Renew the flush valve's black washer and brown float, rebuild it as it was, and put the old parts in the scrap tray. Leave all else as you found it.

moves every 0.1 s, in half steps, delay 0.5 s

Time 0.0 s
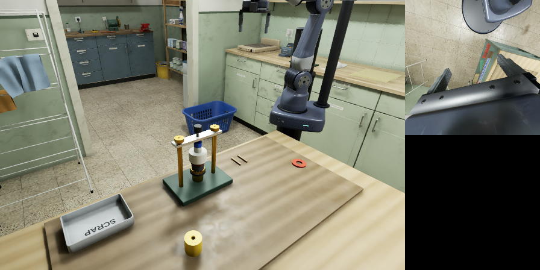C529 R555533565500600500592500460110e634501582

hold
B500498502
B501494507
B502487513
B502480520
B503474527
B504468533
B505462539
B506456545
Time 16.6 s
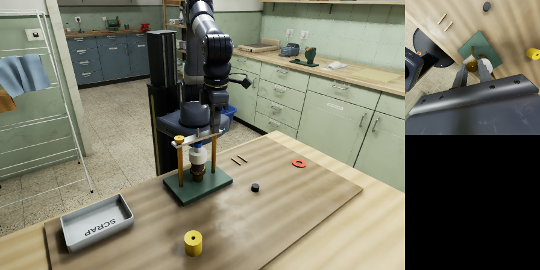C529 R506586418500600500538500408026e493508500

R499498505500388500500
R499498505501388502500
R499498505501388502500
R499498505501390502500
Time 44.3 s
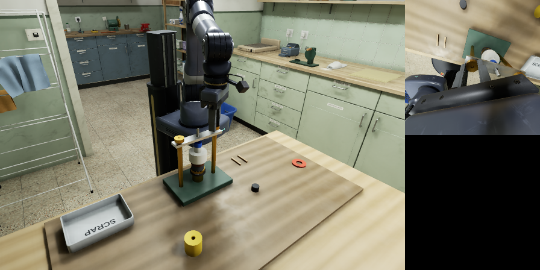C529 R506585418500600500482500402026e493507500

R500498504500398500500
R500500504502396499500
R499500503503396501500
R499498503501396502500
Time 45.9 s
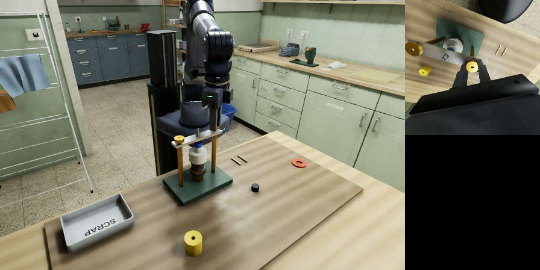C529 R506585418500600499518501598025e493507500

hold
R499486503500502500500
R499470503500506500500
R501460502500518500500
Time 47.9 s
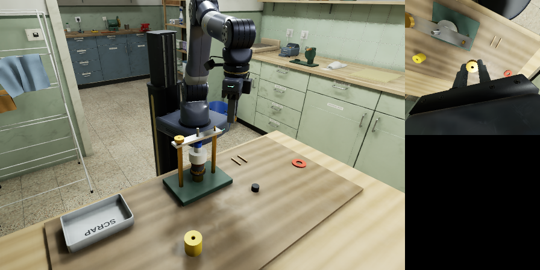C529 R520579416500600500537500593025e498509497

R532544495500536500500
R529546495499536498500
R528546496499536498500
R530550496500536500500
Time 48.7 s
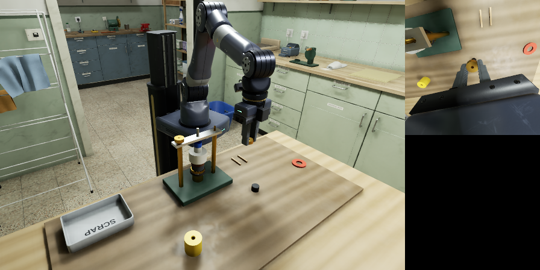C529 R534598413500600500580500560025e505515489

R530548496500536500500
R530550496500536500500
R529548495499534498500
R526546497499530498500
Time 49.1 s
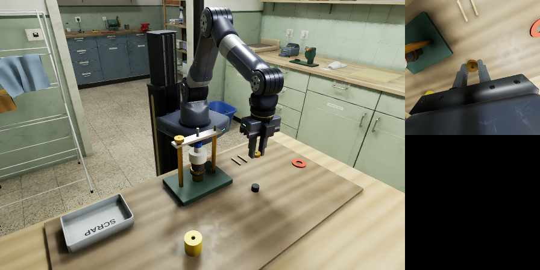C529 R540609412500600500593500536025e510519484

R520542498500524500500
R511536498500514500500
R503526501
R498514501
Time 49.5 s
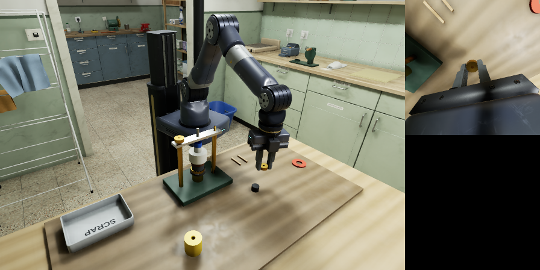C529 R547620411500600500600500509025e515525479

R498508501500500500517
hold
hold
hold
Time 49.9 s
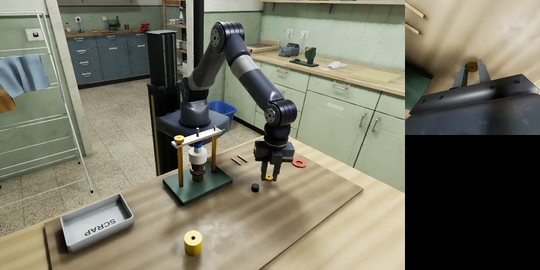C529 R551629410500600500600500494025e518529476

hold
hold
R497480502500502500500
R491460501500506500500
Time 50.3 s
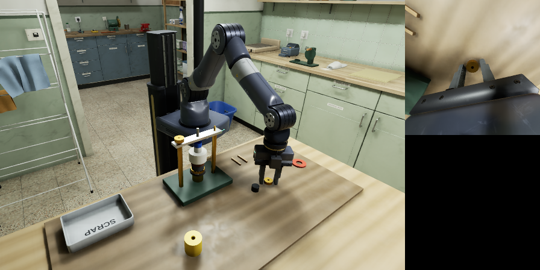C529 R551631410500600500600500494042e518529475

R477442497498516501500
R463432496500526500500
R453426495500534500500
R449426495500536500500
R449426495500536500500
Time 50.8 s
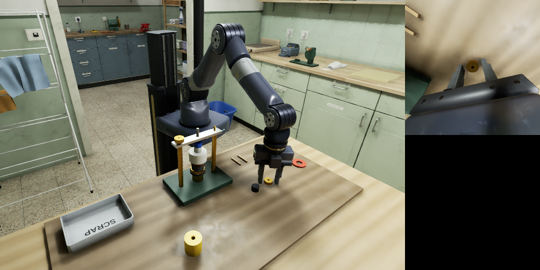C529 R551628410500600500600500493042e517527477

R449424495500538500500
R449426492500538500500
R449430492500536500500
R449432495500536500500
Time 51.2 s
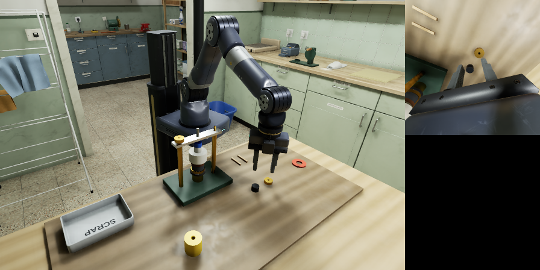C529 R543614409500600500596500472042e510521481

R449436495500536500500
R446442494500538500500
R446448494500538500500
R446456494501536502500
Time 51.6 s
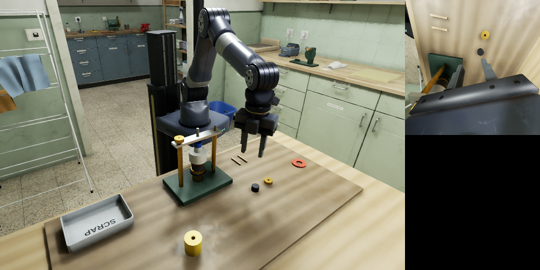C529 R531598408500600500584500447042e504516486

R445460493501536502500
R444466491500536500500
R443474494500536500500
R441482495500538500500
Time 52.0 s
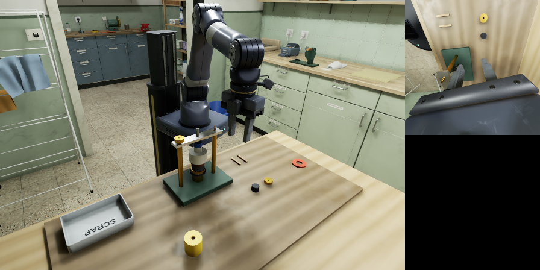C529 R520584406501600500566499425042e499514488

R440488493498538501500
R439492491498536501500
R440496493500536500500
R439500494500538500500
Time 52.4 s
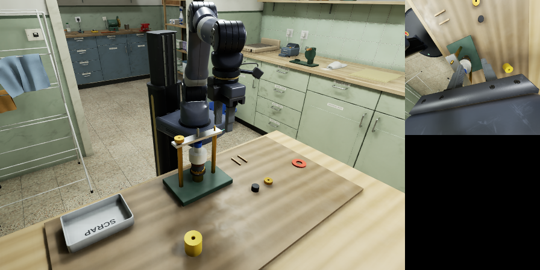C529 R508576404500600500543500410042e494513488

R440502493500536500500
R448508493500530500500
R458518495501524502500
R476536498501516502500
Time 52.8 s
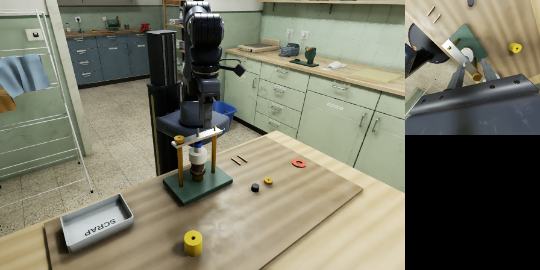C529 R495574403500600499516499401042e490514487

R491550501
R498546501
R498534501498500501500
R500516500
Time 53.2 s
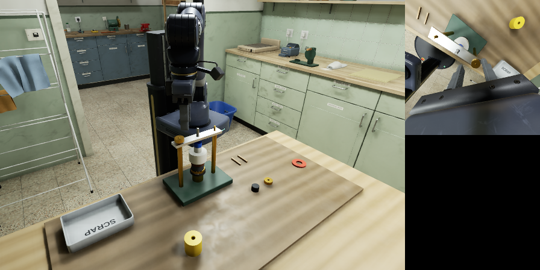C529 R483575401501600500491500400042e486515485

R501504502
hold
R499498503500500500475
hold
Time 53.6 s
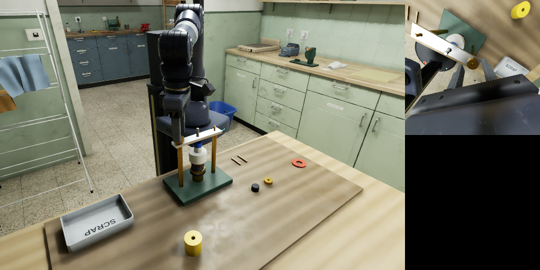C529 R480585401500600500486500401042e485515484

hold
hold
hold
hold
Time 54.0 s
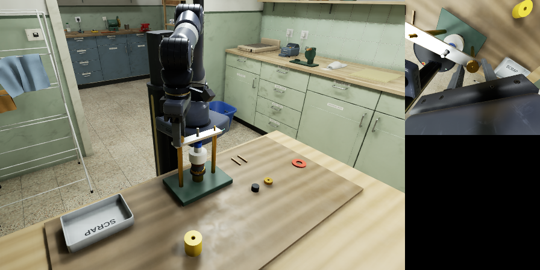C529 R480586401500600500486500401042e485515485

hold
hold
R499498503500454500500
R499498503500408500500
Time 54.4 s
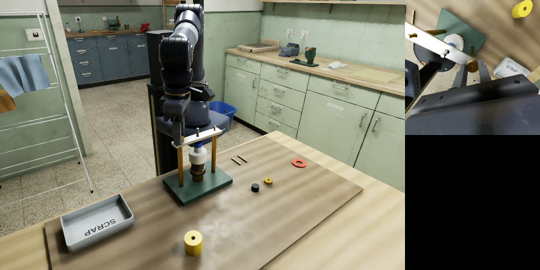C529 R480586401500600500486500401027e485515485

R499498503500392500500
R500498504502390499500
R500498504502392499500
R499498505500392500500
R499498505500388500500
R499498505503390501500
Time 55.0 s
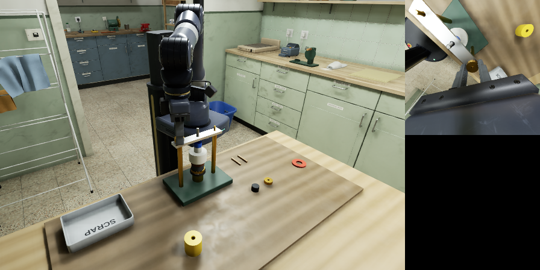C529 R480586401500600499539500408027e485515485

R499498505503390501500
R499498505501390502500
R498498504501390502500
R496498505501392502500
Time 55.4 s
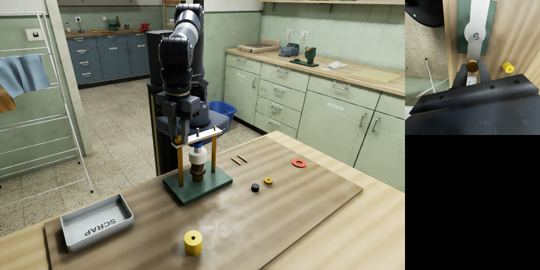C529 R480586401500600499594500466027e485515485

R496498505501392502500
R496498505501392502500
R496498505501390502500
R496498505501392502500
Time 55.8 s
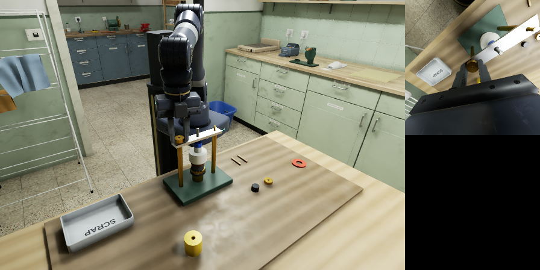C529 R480586401500600499589500546027e485515485

R495498503501390502500
R497498502500390500500
R497498502498390501500
R497498502498390501500
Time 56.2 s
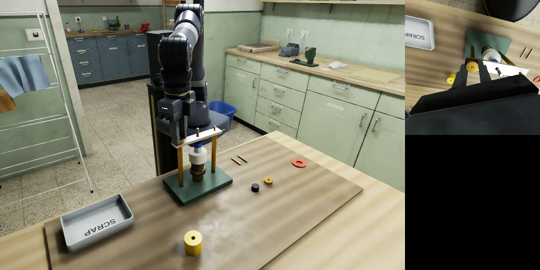C529 R480586401501600500527500596027e485515485

R497498502498390501500
R497498502500398500500
R497498502500432500500
R497498502498478501511
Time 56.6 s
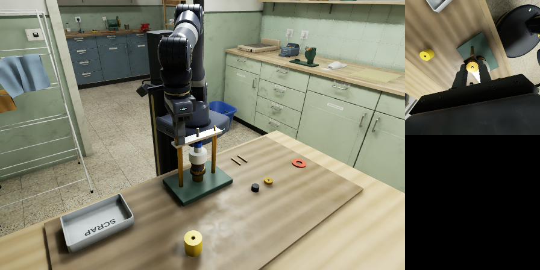C529 R480586401501600500447500585027e485515484

R497498502498538501500
R497498502500586500500
R501500502500608500500
R501500502500612500500
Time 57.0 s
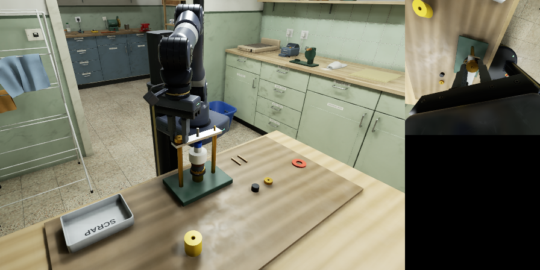C529 R480586401500600500405500531027e485515484

R501498502500610500500
R501498502500612500500
R501500502500610500500
R500500500500608500500
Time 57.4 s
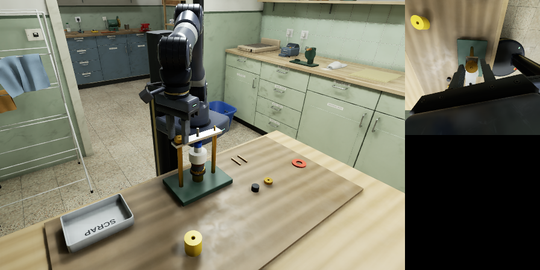C529 R480586401500600500432500573038e485515485

R498498501500610500500
R499498503500610500500
R501498502500612500500
R500500500500610500500
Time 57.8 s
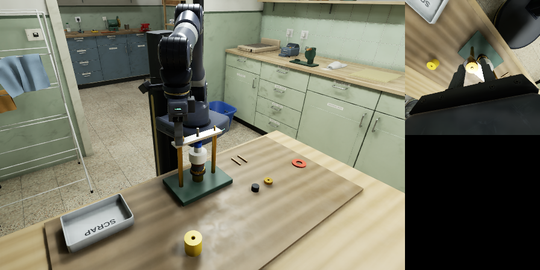C529 R480586401500600500509500600038e485515485

R500500500500608500500
R499498503498610501500
R501498502498610501500
R501500502500610500500
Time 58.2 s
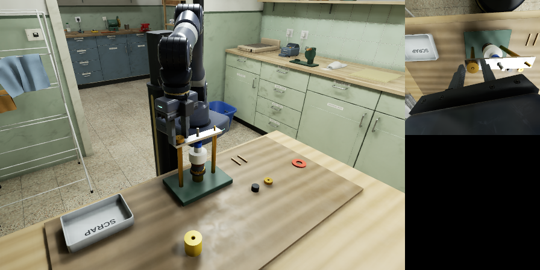C529 R480586401500600500580500560038e485515485

R498500501500610500500
R498498501500610500500
R501498502499610498500
R501500502499612498500
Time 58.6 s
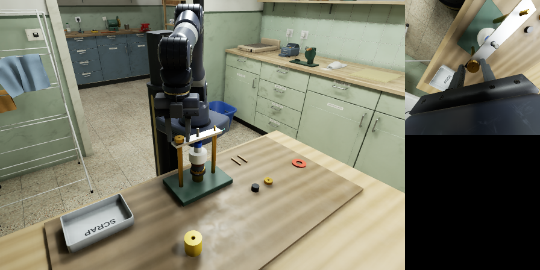C529 R480586401500600499598500482038e485515485

R499500503500612500500
R499500503500610500500
R500498500500608500500
R500498500500612500500
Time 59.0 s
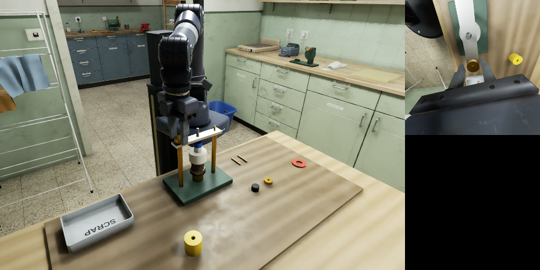C529 R480586401500600500553500415038e485515485

R501500502500610500500
R501500502500610500500
R501498502498610501500
R500498500498604501500
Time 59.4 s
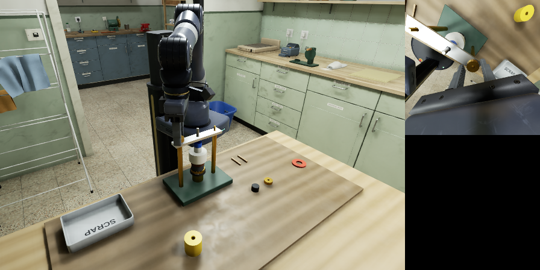C529 R480586401500600500473500404038e485515485

R499498503500564500500
R499500503
R500500500500504500500
R500500500500500500479
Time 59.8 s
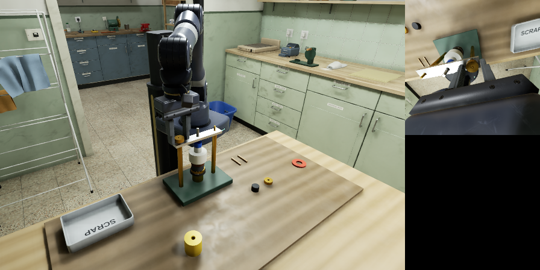C529 R480586401500600500410500455038e485515485

hold
hold
hold
hold
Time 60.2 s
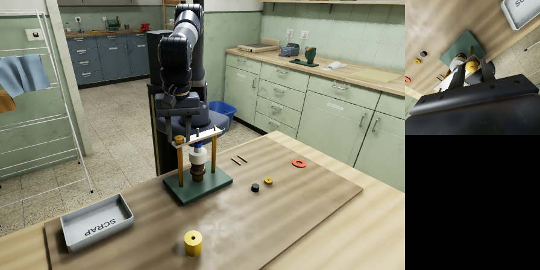C529 R480586401500600500401500483038e485515485

hold
R498498501500454500500
R499498503500408500500
R499498503500392500500
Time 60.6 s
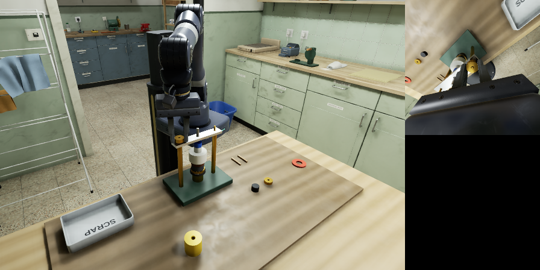C529 R480586401500600500402500482026e485515485

R499498503500390500500
R499498503500388500500
R499498503500390500500
R499498503500390500500
R499498503500390500500
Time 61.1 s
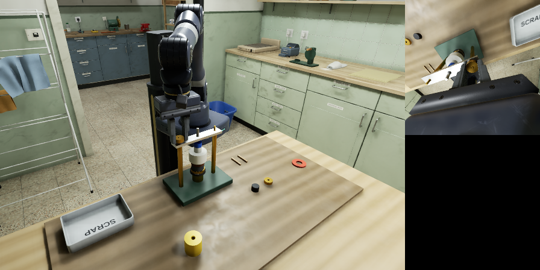C529 R480586401500600500424500435026e485515485

R499498503500390500500
R499498503500392500500
R500498504500388500500
R500498504500390500500
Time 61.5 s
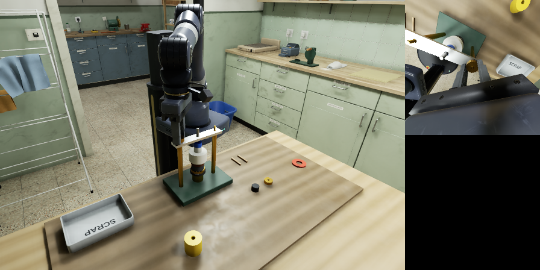C529 R480586401500600500497500400026e485515485

R500498504500390500500
R499498505500392500500
R499498505500390500500
R499498505503390501500
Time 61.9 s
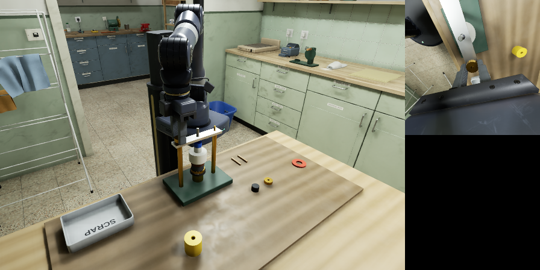C529 R480586400500600500572500430026e485515485

R499498505501390502500
R499498503500390500500
R499498503500390500500
R499498503500390500500
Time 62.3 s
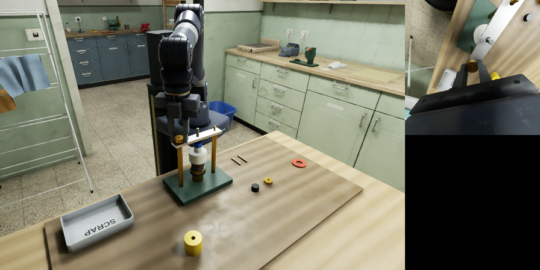C529 R480586400500600499600500506026e485515485

R499498503501390502500
R499498503501390502500
R499498503500392500500
R499498503500392500500
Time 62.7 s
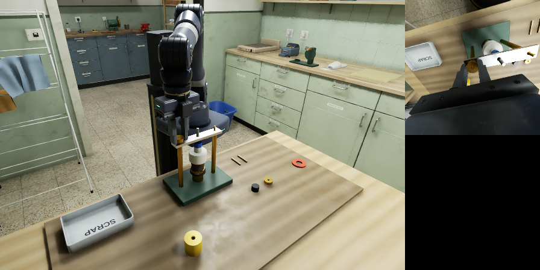C529 R480586401500600500563500577025e485515485

R499498503500390500500
R499498503500390500500
R498498504500390500500
R498498504500396500500
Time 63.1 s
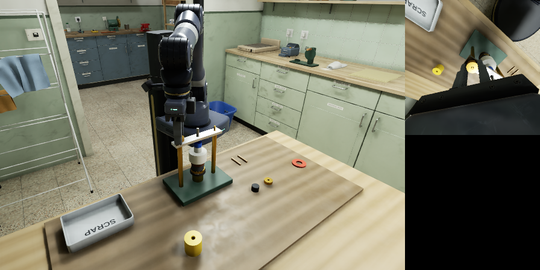C529 R480586401500600500486500599025e485515485

R498498504500432500500
R498498504500478500513
R498498504500538500500
R499498503500586500500
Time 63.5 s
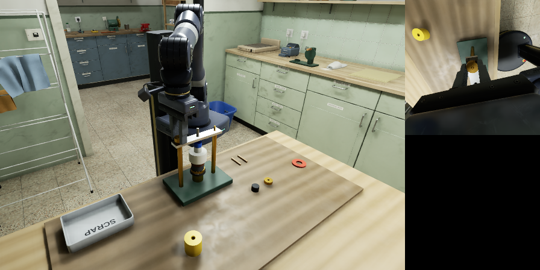C529 R480586401500600500417500556025e485515485

R501498502500606500500
R501498502500610500500
R501500502500612500500
R501500502500612500500
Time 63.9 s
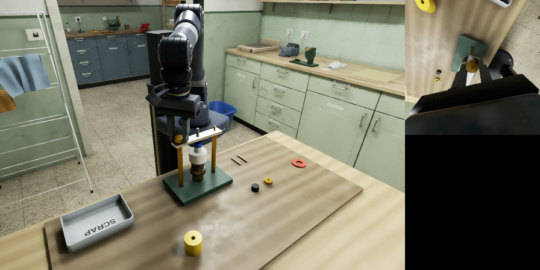C529 R480586401500600500409500541038e485515485

R500500500500610500500
R500498500500608500500
R501498502500608500500
R499498503500612500500
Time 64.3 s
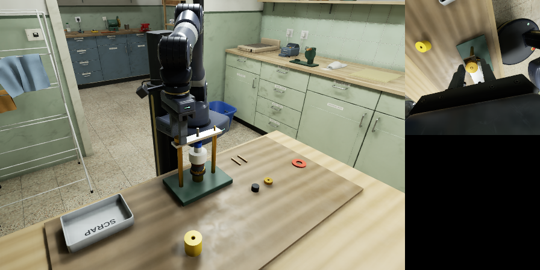C529 R480586401500600500468500595038e485515485

R498500501500612500500
R500500500500610500500
R501498502500612500500
R501498502500610500500
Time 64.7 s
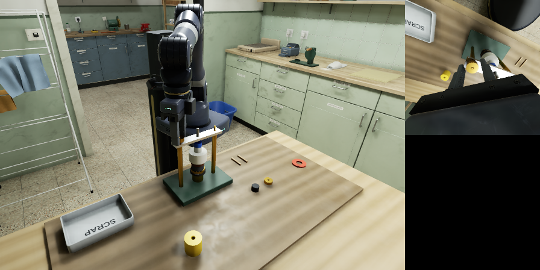C529 R480586401500600500548500588038e485515485

R499498503500608500500
R498500501500610500500
R500498500498610501500
R500498500498610501500
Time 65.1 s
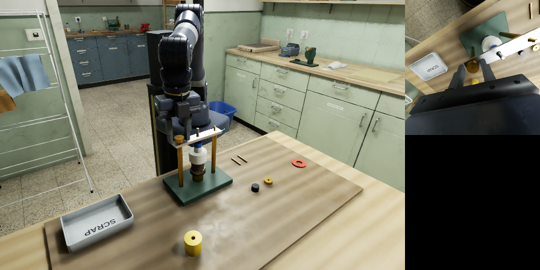C529 R480586401500600500597500522038e485515485

R501498502500610500500
R499500503499610498500
R499500503500612500500
R501498502500612500500
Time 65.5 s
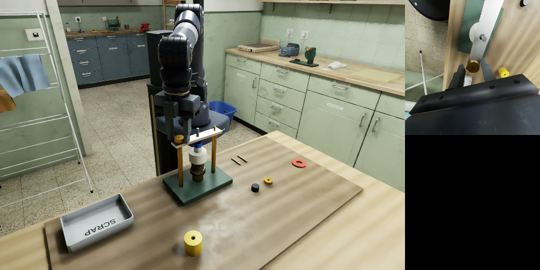C529 R480586401500600500583500444038e485515485

R500500500500610500500
R500498500498610501500
R499498503498612501500
R501498502500610500500
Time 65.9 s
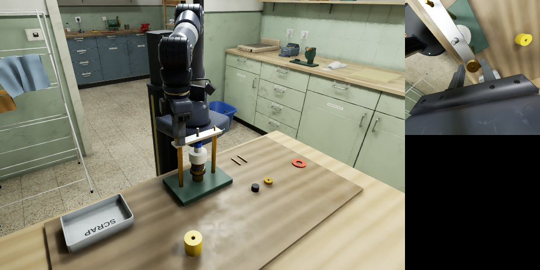C529 R480586401500600500514500401038e485515485

R500500500500610500500
R500500500500604500500
R499498503500564500500
R499498503500522500500
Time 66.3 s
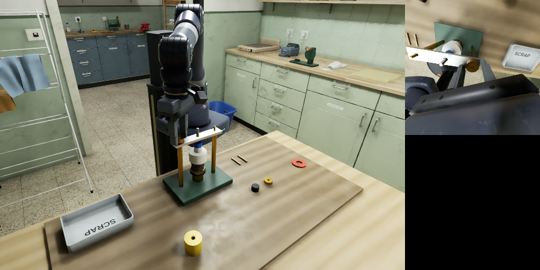C529 R480586401500600500436500423038e485515485

hold
R501500502498500501479
hold
hold
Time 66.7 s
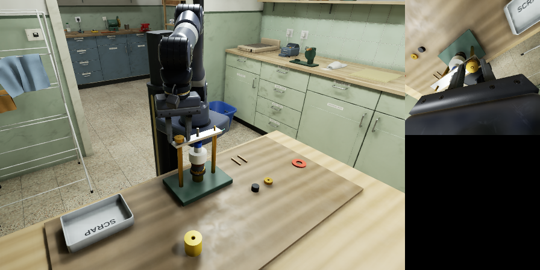C529 R480586401500600500402500481038e485515484

hold
hold
hold
R498498501500454500500
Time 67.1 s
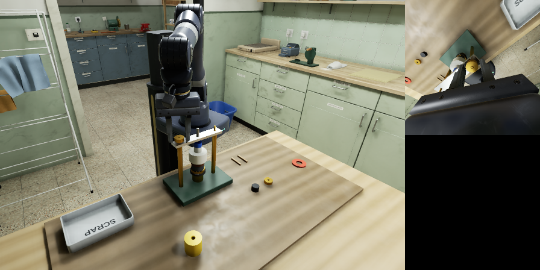C529 R480586401500600500401500483028e485515485

R498498501502408499500
R498498501502390499500
R498498501500390500500
R499498503500392500500
R499498503500390500500
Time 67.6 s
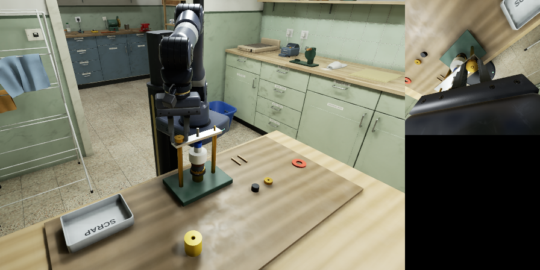C529 R480586401500600500402500479027e485515485

R499498503502390499500
R499498503502388499500
R499498503500390500500
R499498503500390500500
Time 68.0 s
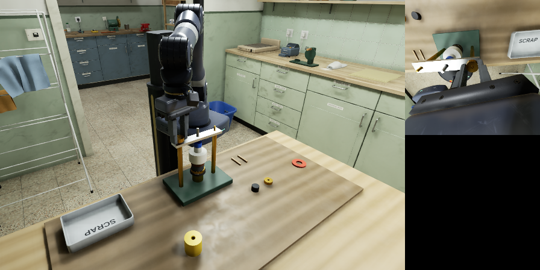C529 R480586401500600500449500414027e485515485

R500498504502390499500
R500498504501392502500
R500498504501390502500
R500498504503390501500
